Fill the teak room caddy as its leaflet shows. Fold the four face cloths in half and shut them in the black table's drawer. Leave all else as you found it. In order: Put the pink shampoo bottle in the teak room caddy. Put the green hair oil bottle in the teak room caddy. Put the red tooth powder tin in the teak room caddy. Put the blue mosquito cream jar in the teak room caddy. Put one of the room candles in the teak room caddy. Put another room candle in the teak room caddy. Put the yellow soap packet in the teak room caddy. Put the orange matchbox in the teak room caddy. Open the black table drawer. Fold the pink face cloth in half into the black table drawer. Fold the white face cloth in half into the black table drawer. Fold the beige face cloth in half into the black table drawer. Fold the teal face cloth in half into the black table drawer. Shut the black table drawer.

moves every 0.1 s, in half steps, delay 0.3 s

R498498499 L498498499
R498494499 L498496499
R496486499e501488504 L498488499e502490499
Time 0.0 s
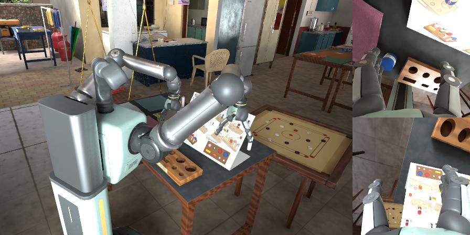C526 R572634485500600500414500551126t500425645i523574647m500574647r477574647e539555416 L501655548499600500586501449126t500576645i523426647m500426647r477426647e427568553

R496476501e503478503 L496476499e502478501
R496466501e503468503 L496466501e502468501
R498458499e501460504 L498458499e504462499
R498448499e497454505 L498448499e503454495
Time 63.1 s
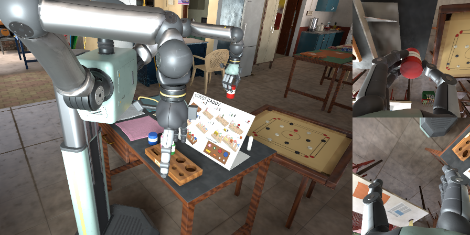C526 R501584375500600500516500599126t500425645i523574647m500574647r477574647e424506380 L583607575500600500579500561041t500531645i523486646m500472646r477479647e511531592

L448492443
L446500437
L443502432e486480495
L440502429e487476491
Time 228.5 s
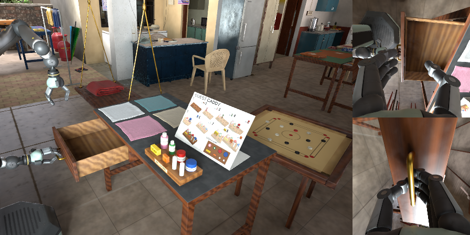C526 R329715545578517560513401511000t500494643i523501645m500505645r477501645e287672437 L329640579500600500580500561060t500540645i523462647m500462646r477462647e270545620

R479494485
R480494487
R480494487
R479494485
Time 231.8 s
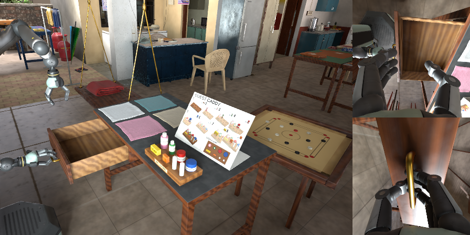C526 R325715542578517560513401511003t500493640i523497642m500514647r477496642e285670435 L329640579501600500580500561060t500540645i523462647m500462646r477462647e270545620

Rt500484503i500521503m500511500r500520503
Rt500484503i500517503m500511500r500519503
Rt500490502m500507500r500513502
Rm500502500
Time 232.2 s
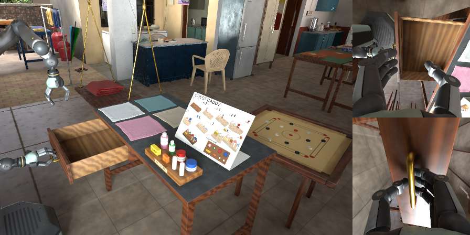C526 R324715542578517560513401511023t500482643i523515645m500522647r477513644e285670435 L329640579500600500580500561060t500540645i523462647m500462646r477462647e270545620

Rt500499500m500499500
hold
Ri500501500
Rm500499500
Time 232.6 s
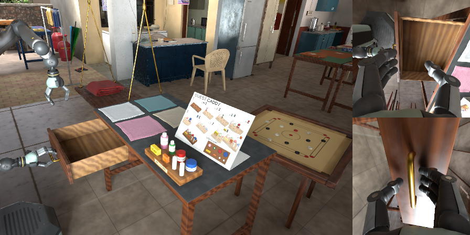C526 R324715542578517560513401511038t500472645i523525647m500528647r477525646e285670435 L329640579500600500580500561060t500540645i523462647m500462646r477462647e270545620

Rm500499500
hold
R495498495500498500500
R481494482500490500500
R470492471500482500500
R472494466502474499500
R481496468502470499500
R484498469500468500500
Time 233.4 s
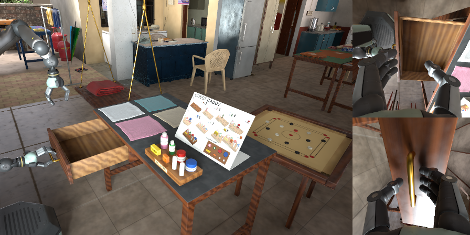C526 R322715539575517564513402512036t500473645i523526647m500526647r477525646e287669429 L329640579501600500580500561060t500540645i523462647m500462646r477462647e270545620

R487496472500468500500
R490492476500470500500
R494480477500474500500
R498456476500480500500
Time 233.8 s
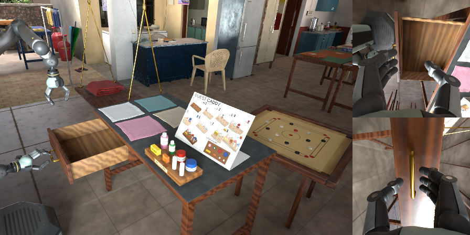C526 R318714534562517577511401513036t500473645i523526647m500526647r477525646e297665418 L329640579501600500580500561060t500540645i523462647m500462646r477462647e270545620

R506434474500482500500
R510422477500484500500
R514418482502484499500e573446462
R517418487502484499500
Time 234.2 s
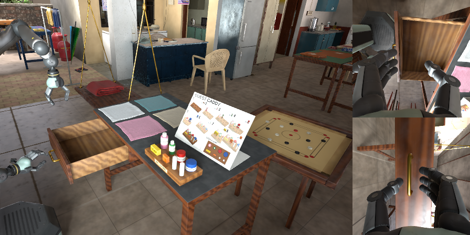C526 R316709529546517587508402515036t500473645i523526647m500526647r477525646e310658408 L329640579500600500580500561060t500540645i523462647m500462646r477462647e270545620

R525418492502486499500
R528420497500486500500
R529424499499486498500
R528436497501486498500
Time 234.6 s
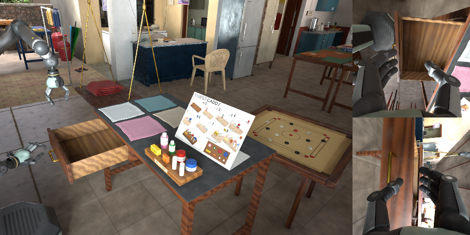C526 R319692525534517592506401516036t500473645i523526647m500526647r477525646e325646399 L329640579500600500580500561060t500540645i523462647m500462646r477462647e271545620

R525452493501486498500
R523468492497484490500
R518480491497482480500
R516488490496480476500
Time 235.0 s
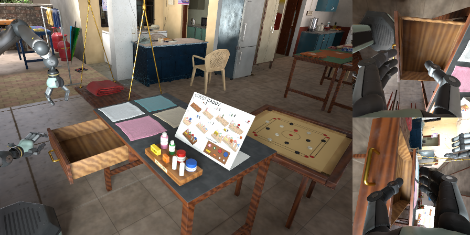C526 R326674524523517596504401517036t500473645i523526647m500526647r477525646e341630394 L329640579500600500580500561060t500540645i523462647m500462646r477462647e271545620

R517488487496480476500
R518488489496480476500
R516488490496480476500
R516488492496480476500
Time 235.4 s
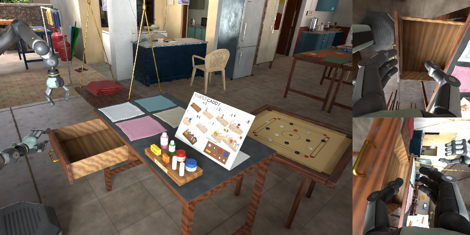C526 R330670522512518598487403519036t500473645i523526647m500526647r477525646e350617393 L329640579500600500580500561060t500540645i523462647m500462646r477462647e271545620

R516488492496478476500
R516490490496478476500
R516490490496480476500
R516490490494480477500
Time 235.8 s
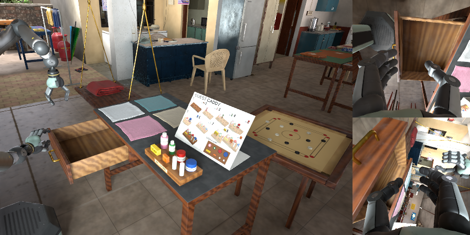C526 R334668521502519598470407519036t500473645i523526647m500526647r477525646e354609393 L329640579500600500580500561060t500540645i523462647m500462646r477462647e270545620

R516492492493480475500
R513492493496480476500
R513492493496480476500
R514492492496480476500
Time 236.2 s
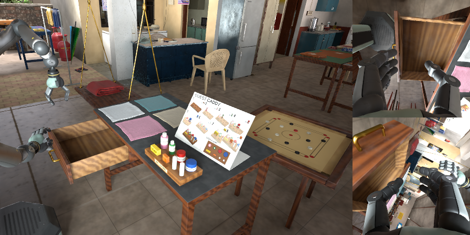C526 R337666519490524597451414516036t500473645i523526647m500526647r477525646e358597394 L329640579500600500580500561060t500540645i523462647m500462646r477462647e270545620

R514492492496480476500
R511494493494480477500
R511494493493478475500
R511494495496478476500
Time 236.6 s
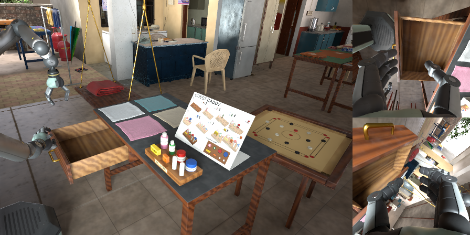C526 R340665517480530593434426510036t500473645i523526647m500526647r477525646e359589394 L329640579500600500580500561060t500540645i523462647m500462646r477462647e270545620

R511494495496480476500
R509494496496480476500
R507494494494480477500
R507496496494482479500
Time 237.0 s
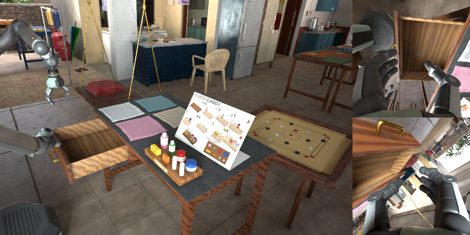C526 R343664515472538588421439500036t500473645i523526647m500526647r477525646e360584395 L329640579500600500580500561060t500540645i523462647m500462646r477462647e270545620

R505496497497484482500
R503498497498488486500
R501498498497492490500
hold
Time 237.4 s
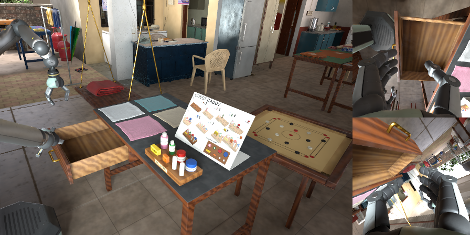C526 R345664514467546582412454490036t500473645i523526647m500526647r477525646e360581395 L329640579500600500580500561060t500540645i523462647m500462646r477462647e270545620

R498498501499498498500
hold
hold
hold
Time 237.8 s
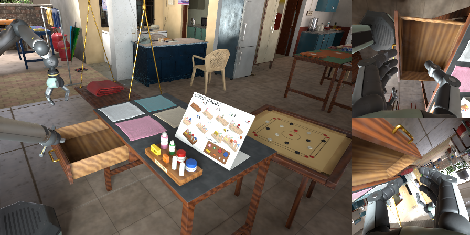C526 R346664514465550579409460485036t500473645i523526647m500526647r477525646e360581395 L329640579500600500580500561060t500540645i523462647m500462646r477462647e270545620

R496498501
hold
R494498502
hold
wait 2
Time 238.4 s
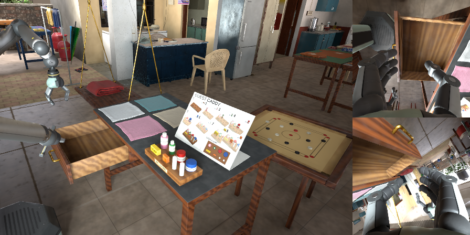C526 R346664514465550579409461484036t500473645i523526647m500526647r477525646e360581395 L329640579500600500580500561060t500540645i523462647m500462646r477462647e270545620

hold
R499500502
hold
R499498504
R500498506502500501500
R499498511e497530497
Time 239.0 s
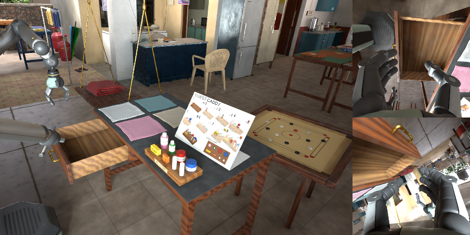C526 R345664514465550579409460484036t500473645i523526647m500526647r477525646e360582395 L329640579500600500580500561060t500540645i523462647m500462646r477462647e270545620

R499500513
R498500515502498501500
R496500516
R496498518502496501500
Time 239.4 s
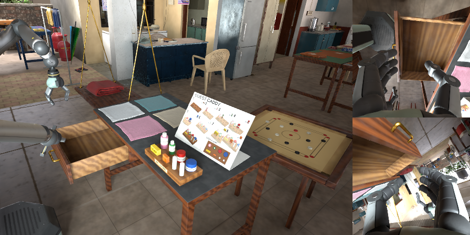C526 R346664516464548580410460484036t500473645i523526647m500526647r477525646e360584395 L329640579500600500580500561060t500540645i523462647m500462646r477462647e270545620

R495498522502494501500
R492500525501494502500
R489498528501494502500e514540515
R489496530502492501500e518536520
